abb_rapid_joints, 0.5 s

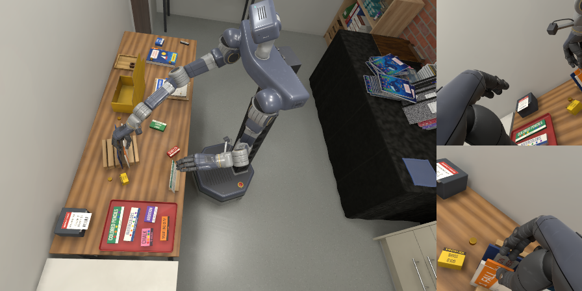R joints -3 65 -60 40 30 -51 55, 711 40 186, 8 25 -97, 99 -9 6, 17, tips 16 31 124, 24 63 126, 6 63 125, -10 41 66, -21 39 60. L joints 29 9 17 127 54 -85 -39, 439 300 329, 56 -14 -82, -79 20 -57, 96, tips 15 12 123, 21 -106 124, 4 -106 125, -13 -107 122, -28 -104 102. Torso joints 666. Base. Camera 614 757 1322, -29 -45 -85, -93 33 14
T_ROB_R: MoveAbsJ [-3.4,65.4,-59.8,40.2,30.3,-50.9,54.9], vmax, fine, tool0;
T_ROB_R: g_MoveTo 17.4;
T_ROB_R: Set_thumb [15.6,30.6,124.2];
T_ROB_R: Set_index [23.9,62.9,125.7];
T_ROB_R: Set_middle [6.0,63.2,124.8];
T_ROB_R: Set_ring [-9.7,40.5,65.8];
T_ROB_R: Set_little [-21.3,38.9,59.5];
T_ROB_L: MoveAbsJ [29.2,8.6,16.8,127.5,54.3,-84.9,-38.6], vmax, fine, tool0;
T_ROB_L: g_MoveTo 96.0;
T_ROB_L: Set_thumb [15.0,12.0,123.1];
T_ROB_L: Set_index [21.1,-105.7,124.2];
T_ROB_L: Set_middle [4.0,-106.2,125.3];
T_ROB_L: Set_ring [-12.5,-106.9,121.5];
T_ROB_L: Set_little [-28.1,-104.4,102.2];
Set_torso [665.6];
Set_base [0.0,0.0,0.0];

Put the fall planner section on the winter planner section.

T_ROB_R: MoveAbsJ [-4.7,63.4,-59.9,36.9,28.6,-46.7,55.5], vmax, fine, tool0;
T_ROB_R: Set_thumb [15.5,30.9,124.3];
T_ROB_R: Set_index [23.9,62.8,125.7];
T_ROB_R: Set_middle [6.0,63.0,124.8];
T_ROB_R: Set_little [-20.5,38.9,59.3];
